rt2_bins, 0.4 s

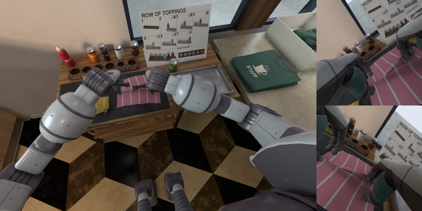R 608 -71 786, 1 -1 -100, 100 -8 1, 40, tips 22 27 154, 33 87 155, 9 88 155. L 627 113 809, 2 0 -100, -100 7 -2, 31, tips 21 -32 153, 34 -84 154, 9 -84 155. Base. Camera 177 -13 1421, 43 -10 -90, -21 -98 0

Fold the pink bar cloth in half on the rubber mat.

0 133 126 142 128 128 128 154 128 131 128 128 128 129 128 128 128 128 128 128 128 128 128 187 128 128 128 128 128 128 128 128 128 128 128 128
